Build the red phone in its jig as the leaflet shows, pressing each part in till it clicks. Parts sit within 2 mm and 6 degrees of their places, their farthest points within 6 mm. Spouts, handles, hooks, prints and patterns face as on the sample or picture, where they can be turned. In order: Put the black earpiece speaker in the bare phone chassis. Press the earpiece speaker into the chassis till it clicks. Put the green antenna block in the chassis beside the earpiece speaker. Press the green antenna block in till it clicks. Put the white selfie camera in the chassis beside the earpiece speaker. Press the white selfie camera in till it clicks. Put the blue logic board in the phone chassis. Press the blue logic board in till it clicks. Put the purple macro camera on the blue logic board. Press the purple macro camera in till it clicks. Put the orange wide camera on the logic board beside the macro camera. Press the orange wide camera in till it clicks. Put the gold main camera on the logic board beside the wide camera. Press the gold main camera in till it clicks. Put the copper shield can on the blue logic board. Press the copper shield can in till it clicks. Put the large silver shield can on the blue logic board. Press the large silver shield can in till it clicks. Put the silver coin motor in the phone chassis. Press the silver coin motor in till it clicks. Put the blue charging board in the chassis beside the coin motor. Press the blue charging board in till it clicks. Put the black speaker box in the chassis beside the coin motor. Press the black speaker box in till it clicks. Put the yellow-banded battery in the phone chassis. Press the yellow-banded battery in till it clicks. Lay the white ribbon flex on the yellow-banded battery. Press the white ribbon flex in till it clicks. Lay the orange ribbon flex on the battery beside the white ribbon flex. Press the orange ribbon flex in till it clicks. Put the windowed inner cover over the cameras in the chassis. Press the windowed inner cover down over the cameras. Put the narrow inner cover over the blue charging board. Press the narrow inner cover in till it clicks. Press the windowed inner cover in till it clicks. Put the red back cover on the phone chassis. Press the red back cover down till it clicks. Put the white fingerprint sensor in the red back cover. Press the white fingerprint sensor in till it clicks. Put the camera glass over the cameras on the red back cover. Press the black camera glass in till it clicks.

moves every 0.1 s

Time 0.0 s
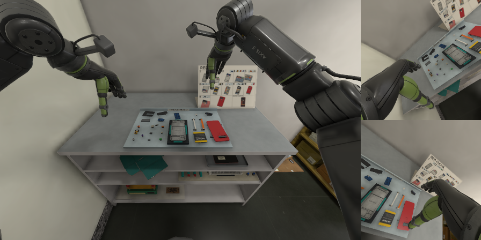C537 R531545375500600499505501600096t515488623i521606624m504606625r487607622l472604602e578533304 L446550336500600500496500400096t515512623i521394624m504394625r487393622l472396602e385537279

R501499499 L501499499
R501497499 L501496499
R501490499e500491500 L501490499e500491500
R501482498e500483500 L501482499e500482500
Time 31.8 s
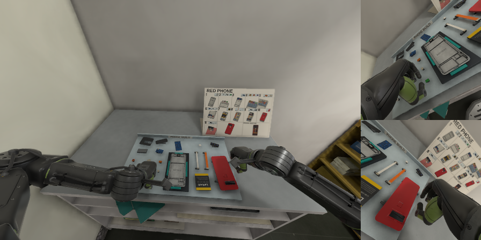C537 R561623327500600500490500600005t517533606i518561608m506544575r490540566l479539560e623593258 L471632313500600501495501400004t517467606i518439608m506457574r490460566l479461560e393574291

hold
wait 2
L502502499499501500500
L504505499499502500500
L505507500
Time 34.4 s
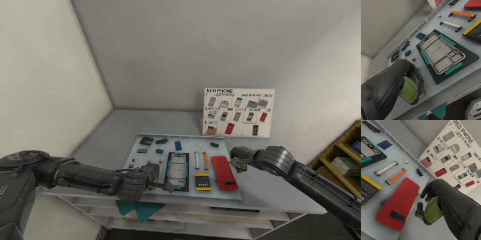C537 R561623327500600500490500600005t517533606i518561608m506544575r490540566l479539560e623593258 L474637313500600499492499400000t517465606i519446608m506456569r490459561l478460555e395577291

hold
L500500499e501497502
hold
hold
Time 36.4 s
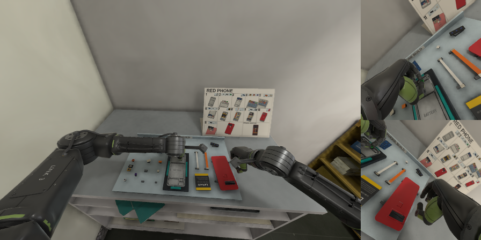C537 R561623327500600500490500600005t517533606i518561608m506544575r490540566l479539560e623593258 L502631345500600499495499400000t518465606i519446608m506456568r490459561l478460555e423574309

L507502508e510499503
L502501503e503500501
hold
hold
hold
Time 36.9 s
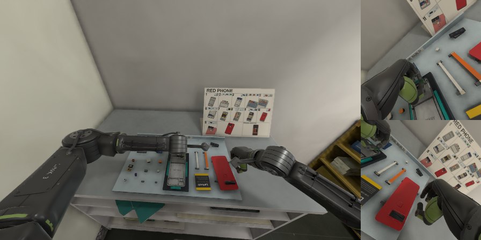C537 R561623327500600500490500600005t517533606i518561608m506544575r490540566l479539560e623593258 L503632346500600500496500400000t518465606i519446608m506456568r490459561l478460555e426574310

hold
hold
L498501500
L497503500500499499500
L497504500
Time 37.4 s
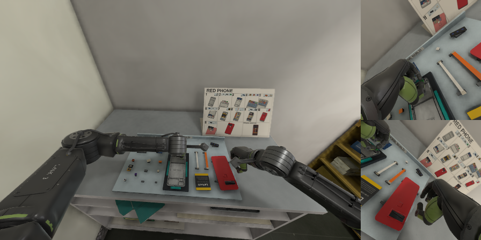C537 R561623327500600500490500600005t517533606i518561608m506544575r490540566l479539560e623593258 L502633347500600500497500400000t518465606i519446608m506456568r490459561l478460555e425574310

L498504500
L499503499
L499502499
hold
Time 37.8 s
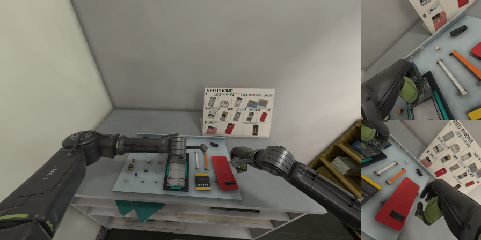C537 R561623327500600500490500600005t517533606i518561608m506544575r490540566l479539560e623593258 L502635347501600500497500400000t518465606i519446608m506456568r490459561l478460555e425575310

Lt499498500
Lt500499500i500501500
L499499498t500501500i500499500
Lt501504500i500496500
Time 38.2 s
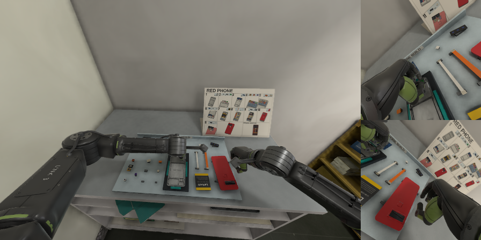C537 R561623327500600500490500600005t517533606i518561608m506544575r490540566l479539560e623593258 L502635347501600500497500400000t518465606i519445608m506456568r490459561l478460555e425575310

Lt500505500
L499498499t500501500i499494500m500500501r500500501l500500501
L499496499i499496500m500500502r500500502l500500502
L497492498m500501503l500501502
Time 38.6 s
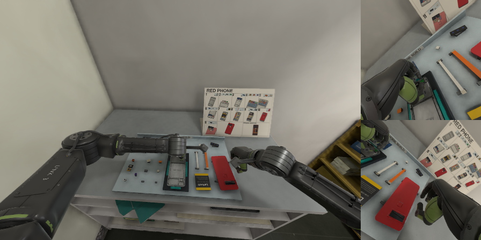C537 R561623327500600500490500600005t517533606i518561608m506544575r490540566l479539560e623593258 L502634346500600500497500400005t518467606i518439608m506456570r490459562l478460557e425575310

L495491497m500501503r500500502l501501502
L496494498m500500503r500500502l501501502
L498497499
Lm500500502r500500502
Ll500500501
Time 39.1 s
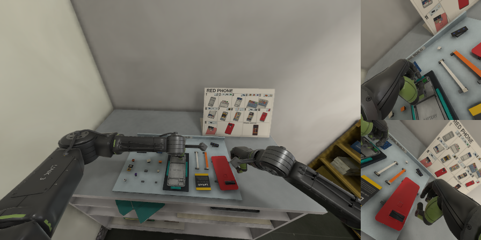C537 R561623327500600500490500600005t517533606i518561608m506544575r490540566l479539560e623593258 L501632346501600500497500400004t518467606i518438608m506457573r491459565l479461559e424574309

L499499499m500500501r500501501
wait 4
L499500500t500496500i501505499
L500501500
L501502500i501505500
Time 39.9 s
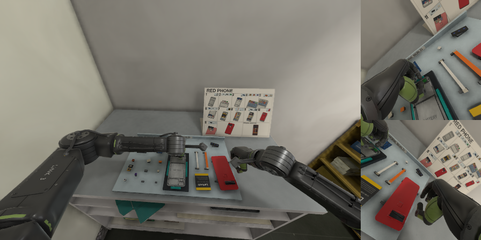C537 R561623327500600500490500600005t517533606i518561608m506544575r490540566l479539560e623593258 L501632346500600500497500400000t518463606i519443607m506457574r491460566l479461560e424574309

L502502500i500505500
L502501500t500499500
L501501500t500499500i501505500
L500501500t500498500
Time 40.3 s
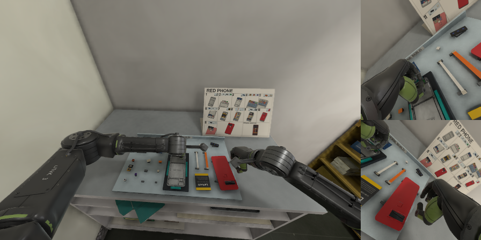C537 R561623327500600500490500600005t517533606i518561608m506544575r490540566l479539560e623593258 L502633347500600500497500400000t518462606i519447608m506457574r491460566l479461560e425575310

L499501499t500496500i500503500
L499502499
L499504499t500496500
L499506499t500499499i501503498l500500499
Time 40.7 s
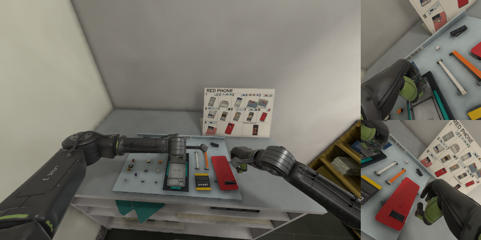C537 R561623327500600500490500600005t517533606i518561608m506544575r490540566l479539560e623593258 L502634347501600500497500400000t517459606i519448608m506457574r491460566l479461560e425576310

L499510499t501493496i502508496m500500498r499499498l500499498
L499514499t502488492i503513492m500500497r500500497l501500497
L498517499t502485492i503514491m500500497l501500497
L498519498m500500497r500500497l501500498
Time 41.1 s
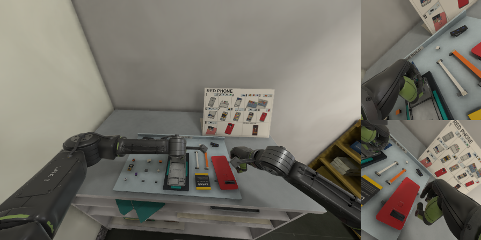C537 R561623328500600500490500600005t517533606i518561608m506544575r490540566l479539560e623593259 L503635348502600501497501400000t517460604i520450605m506457571r491460563l479461557e425577310

L498520498m500500497r500500497l500500498
Lm500500497l500500498
Lt502485493m500500497r500500497l500500498
Lm500500497l500499498
Lm500500497r500499497l500499498
Lm500500497l500499498
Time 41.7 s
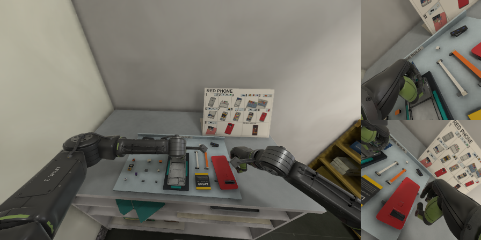C537 R561623328500600500490500600005t517533606i518561608m506544575r490540566l479539560e623593259 L503635348502600501497501400000t517460604i520450605m506456566r490460559l479460553e425577310

L498520498l500499498
L498522498m500499498r499499499
L498523498l500499499
Li502513494m500499499r499499499
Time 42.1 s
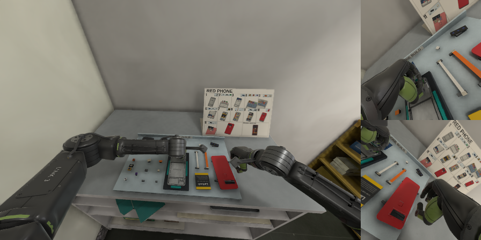C537 R561622328500600500490500600005t517533606i518561608m506544575r490540566l479539560e623593260 L503636349502600502497502400000t517461603i520450605m507455563r490458557l478458551e425577311

Lr500499499
Lt502485494r500498499
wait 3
L498510497e502499501
L498498497i502512494
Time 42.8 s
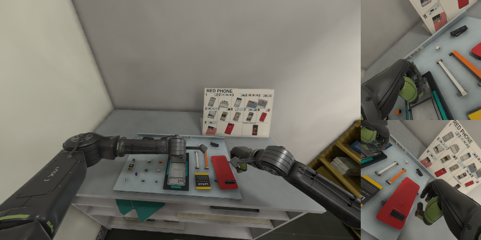C537 R561622328500600500490500600005t517533606i518561608m506544575r490540566l479539560e623593259 L503635348502600501497501400000t517460604i520450605m507455563r490457556l478458551e425576311

L499496498t502491496i501507496m500500502r500501502l500501501
L499494498t501500499i500497500m500500506r500501504l500501503
L498491498t500507501i498490501m500503509r500504507l501503506
L498489497i498490501m500501509r500502508l501502507
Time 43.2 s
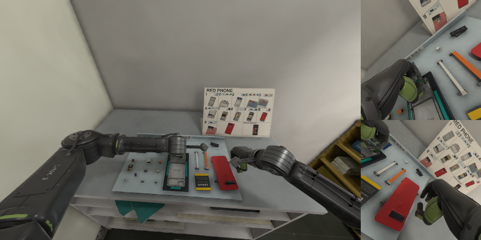C537 R561622327500600500490500600005t517533606i518561608m506544575r490540566l479539560e623593258 L502633347501600499497499400000t518461605i520446607m507456568r490459560l478460554e425575310

L494491496
L487492494500499500500m500500502
L478493490500498500500t500501500m500500501l500500501
L471495486500498500500
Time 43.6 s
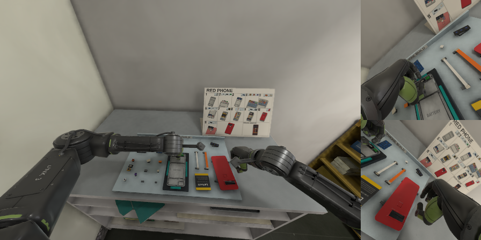C537 R561623327500600500490500600005t517533606i518561608m506544575r490540566l479539560e623593258 L497630344500600500498500400003t517466606i518439607m507457574r490460566l479461559e420573308

L464496483500498500500e468495487
L459497480500498500500e463494483
L458497479500498500500e461495479
L457499479500498500500e463495476
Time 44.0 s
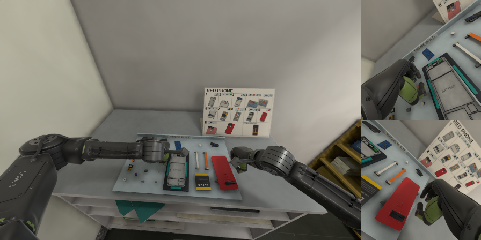C537 R561623327500600500490500600005t517533606i518561608m506544575r490540566l479539560e623593258 L481629336501600500501500400004t517466606i518439607m507457574r490460566l478461559e404572300

L457499479500498500500
L457500479500498500500
L458500479500498501500
L458500479499498501500
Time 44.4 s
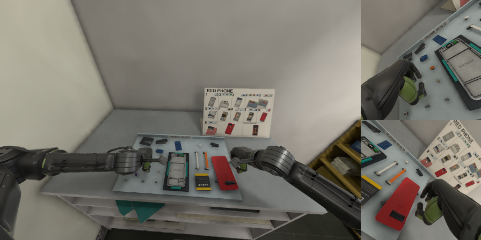C537 R561623327500600500490500600005t517533606i518561608m506544575r490540566l479539560e623593258 L463629326501600500504500400004t517466606i518439607m507457574r490460566l478461559e388569286

L457501479499498500500
L458502479500498500500
L462502481500498500500
L467502484500498500500
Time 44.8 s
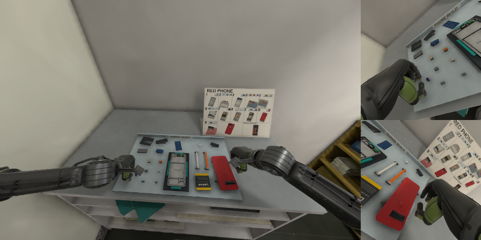C537 R561623327500600500490500600005t517533606i518561608m506544575r490540566l479539560e623593258 L445630318501600500508500400004t517466606i518439607m507457574r490460566l478461559e376566267

L475503487
L482503490500499500500
L490502495500499500500
L496502498
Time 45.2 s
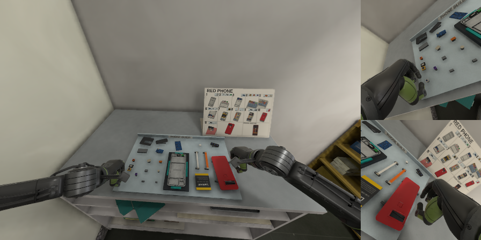C537 R561623328500600500490500600005t517533606i518561608m506544575r490540566l479539560e623593258 L437631313501600500509500400004t517466606i518439607m507457574r490460566l478461559e372563256

L499501499500499501500
hold
L501499500500500500500
hold
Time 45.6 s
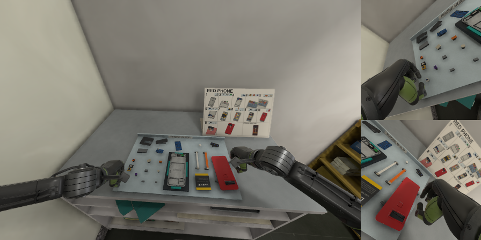C537 R561623327500600500490500600005t517533606i518561608m506544575r490540566l479539560e623593258 L437631313500600500510500400004t517466606i518439607m507457574r490460566l478461559e372563256

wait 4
L501499500
hold
hold
hold
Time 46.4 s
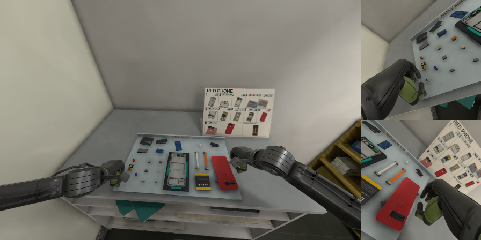C537 R561623327500600500490500600005t517533606i518561608m506544575r490540566l479539560e623593258 L437631313500600500510500400004t517466606i518439607m507457574r490460566l478461559e372563256

L503502500500504500500
L505506501500508500500
L505508502500509500500
L505507502500509500500
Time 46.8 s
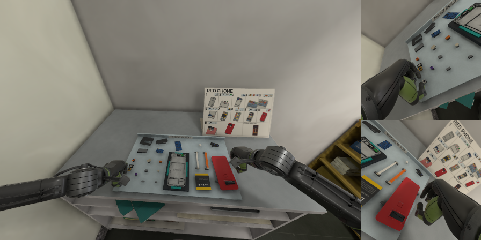C537 R561623327500600500490500600005t517533606i518561608m506544575r490540566l479539560e623593258 L439634314500600500499500400004t517466606i518439607m507457574r490460566l478461559e372564256

L504506501500506500500
L501506500
L500504500
L500502500
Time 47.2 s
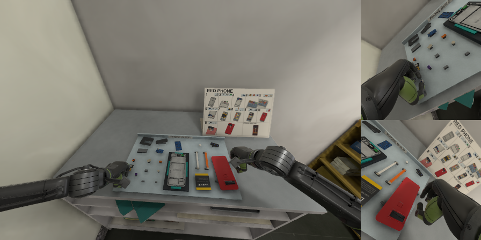C537 R561623327500600500490500600005t517533606i518561608m506544575r490540566l479539560e623593258 L439637315500600500495500400004t517466606i518439607m507457574r490460566l478461559e372564257

hold
hold
Lt500495500i500504500
hold
Li500505500
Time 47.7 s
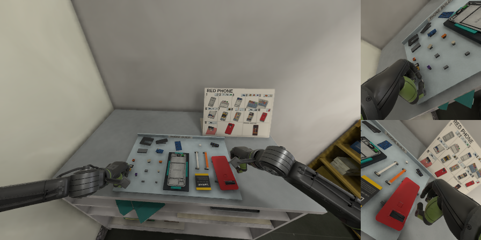C537 R561623327500600500490500600005t517533606i518561608m506544575r490540566l479539560e623593258 L439637315500600500495500400000t517463606i518442608m507457574r490460566l478461559e372565257

Li500505500
Lt500502499i500501499
Lt501501498i501502498m500500498r500500498l501499498
Lt501499498i501502498m500500497r500500497
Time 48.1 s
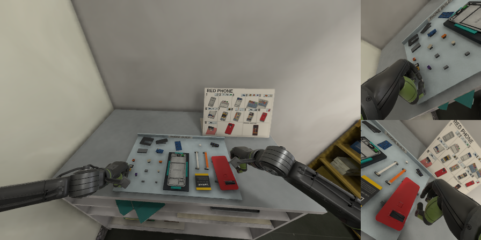C537 R561623327500600500490500600005t517533606i518561608m506544575r490540566l479539560e623593258 L439637315500600500495500400000t517464606i519444607m507457574r490460565l479461559e372565257

Lm500500497l501500497
Lt500498500i500502500m500500497r500500497l500500498
Lm500500497r500499498
Lr500499498l500499499
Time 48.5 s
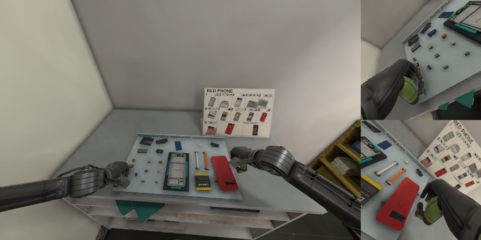C537 R561623327500600500490500600005t517533606i518561608m506544575r490540566l479539560e623593258 L439637315500600500495500400000t518464606i519444608m507457570r490460562l479461556e372565257

hold
L501498499
L501496499
L500493499
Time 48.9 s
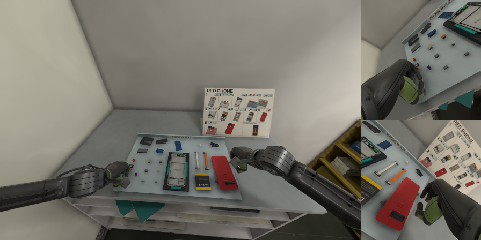C537 R561623327500600500490500600005t517533606i518561608m506544575r490540566l479539560e623593258 L440636315500600500495500400000t518464606i519444608m507457569r490459561l479460555e372564257

L500492500
L504491502
L510491505
L519492510e508502525
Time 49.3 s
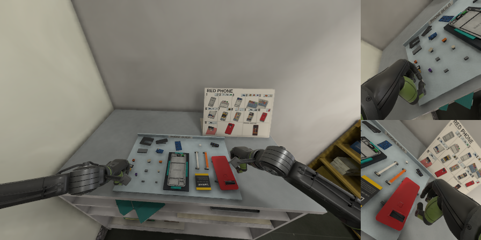C537 R561623328500600500490500600005t517533606i518561608m506544575r490540566l479539560e623593258 L441633316500600500495500400000t518464606i519444608m507457569r490459561l479460555e373564259

L526493515
L533493519
L539494521500499500500
L541495522
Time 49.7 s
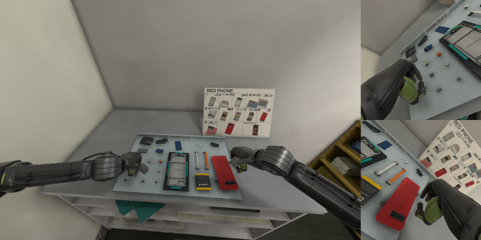C537 R561623327500600500490500600005t517533606i518561608m506544575r490540566l479539560e623593258 L455630324500600500496500400000t518464606i519444608m507457569r490459561l479460555e381567276

L541497522e536506544
L541497523
L541498522
L541499522
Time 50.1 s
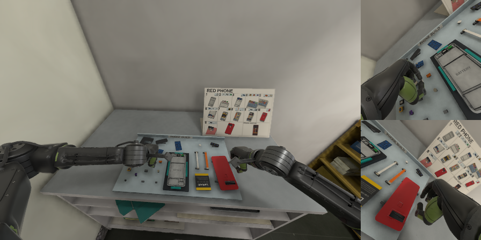C537 R561623327500600500490500600005t517533606i518561608m506544575r490540566l479539560e623593258 L472630334500600500496500400000t518464606i519444608m507457569r490459561l479460555e396570294

L540499522
L537500520e537502523
L532501517
L524502513
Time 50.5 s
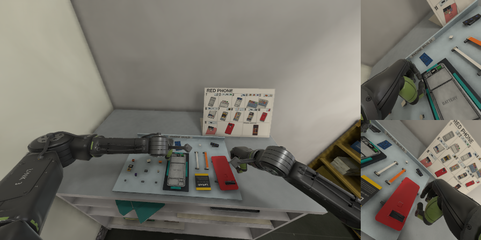C537 R561623327500600500490500600005t517533606i518561608m506544575r490540566l479539560e623593258 L488630344500600499496499400000t518464606i519444608m507457569r490459561l479460555e412572305

L517502509500499499500
L509502505
L503501501
L500500499501500500500
